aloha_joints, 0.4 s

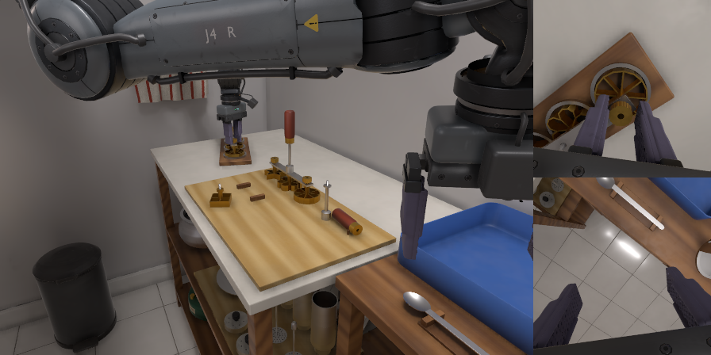R joints 20 1 21 82 14 -99 72, 529 -377 238, 9 13 -99, 96 -28 5, 94. L joints 16 73 -73 83 -33 -10 -132, 237 537 77, 0 0 -100, -67 -74 0, 31. Torso joints 658. Base. Camera 347 -641 417, 0 92 -38, 100 -1 -3
[0.285, 1.280, -1.281, 1.442, -0.570, -0.167, -2.298, 0.33, 0.345, 0.010, 0.361, 1.428, 0.253, -1.720, 1.255, 1.00, 0.658, 0.000, 0.000, 0.000]

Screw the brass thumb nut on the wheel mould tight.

[0.229, 1.281, -1.205, 1.446, -0.585, -0.176, -1.419, 0.33, 0.345, 0.010, 0.361, 1.428, 0.253, -1.720, 1.255, 1.00, 0.657, 0.000, 0.000, 0.000]
